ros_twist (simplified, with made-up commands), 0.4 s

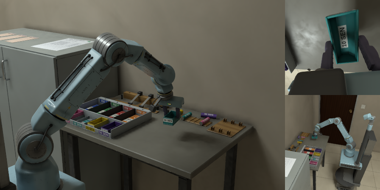R 651 -130 108, 25 5 -97, 23 -97 1, 45. Base. Camera -616 -1030 724, 73 60 -32, 63 -78 -1

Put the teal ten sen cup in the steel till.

twist: {linear: {x: -0.070, y: 0.231, z: 0.001}, angular: {x: 0.00, y: -0.01, z: -0.12}}
gripper: {position: 0.041}
cmd_vel: {linear: {x: 0.000, y: 0.000}, angular: {z: 0.000}}
